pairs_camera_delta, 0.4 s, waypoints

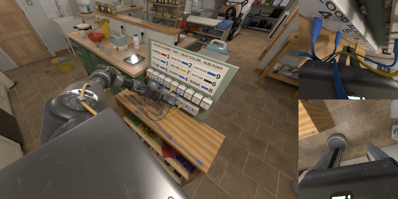R 510 306 129, 0 68 73, 67 54 -51, 110. L 172 35 860, 81 40 43, 51 -13 -85, 11. Base. Head 48 47. Camera 745, 0 -68 -73

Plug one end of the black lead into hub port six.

R: position x=+0 y=+0 z=+0 | L: position x=+19 y=-15 z=+13 rotation rx=+0.1 ry=-0.1 rz=+0.1 grip=-11 | base forward=+0 left=+0 turn_left=+0.0 | head pan=-0.2 tilt=+0.0
